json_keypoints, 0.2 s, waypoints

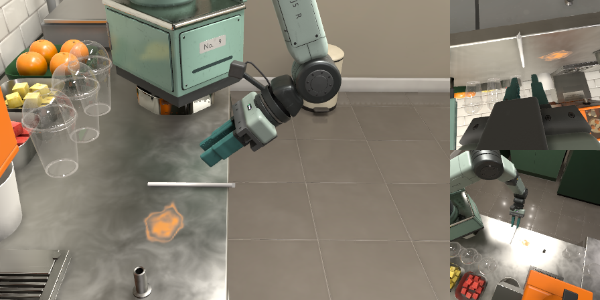R 184 323 78, 59 -51 -63, 65 76 -1, 27. Camera 636 826 534, -58 -60 -56, -72 70 0
{"arm": {"points": [113.3, 383.5, 153.4, 168.9, 305.2, 77.8, 199.0, 340.6, 77.6]}}

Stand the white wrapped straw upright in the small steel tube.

{"arm": {"points": [124.5, 381.6, 135.5, 175.9, 299.1, 61.5, 208.4, 332.3, 61.6]}}
